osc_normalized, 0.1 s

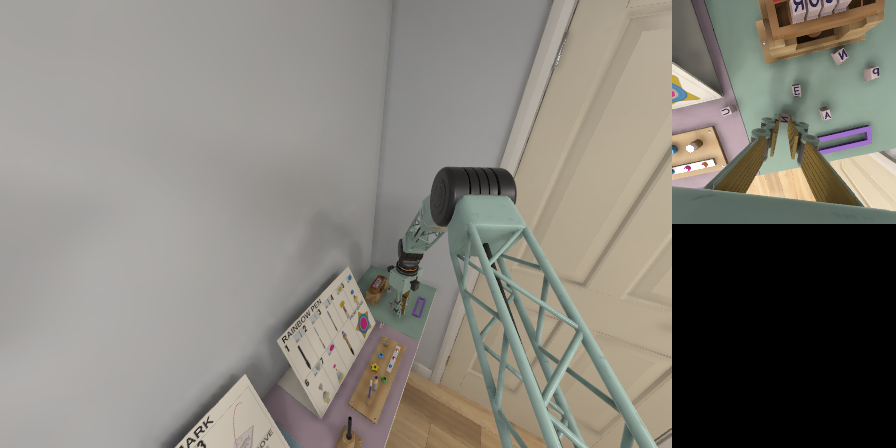R 849 419 33, 0 0 -100, 94 -35 0, 17. Base. Camera 57 260 863, 75 49 -45, 54 -84 0

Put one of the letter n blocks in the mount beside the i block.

[0.014, 0.013, 0.025, 0.000, 0.000, 0.049, 1.00, 0.000, 0.000, 0.000]
